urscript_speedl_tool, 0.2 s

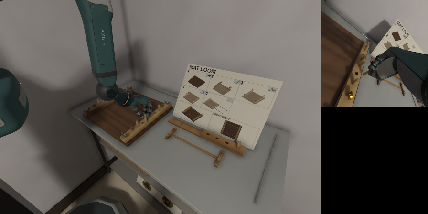R -94 421 548, 11 99 8, 77 -13 62, 1, tips 15 38 124, 24 52 125, 6 56 125. Base. Camera 526, -2 57 82, 100 4 0

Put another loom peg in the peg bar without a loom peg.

speedl(in_tool([0.084, -0.024, 0.030, 0.00, 0.02, -0.20]), a=5)
rq_move(255)
set_thumb([-0.009, 0.006, 0.000])
set_index([0.000, 0.000, 0.000])
set_middle([0.000, 0.000, 0.000])
set_base([0.000, 0.000, 0.00])
